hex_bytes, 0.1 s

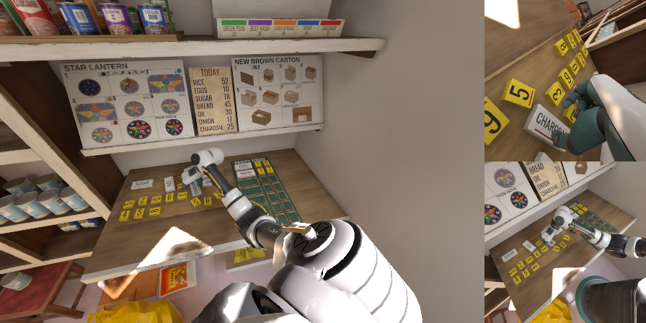R -240 601 523, -15 94 29, -92 -3 -38, 23, tips 14 21 124, 15 74 125, 6 44 74, -10 41 66, -21 39 60. Base. Head -45 40. Camera 660, 0 65 76, 100 0 0

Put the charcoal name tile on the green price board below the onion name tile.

7F77FE80A800800800BC68027D27FF8008257FF800800800800800800800800800800800800800800
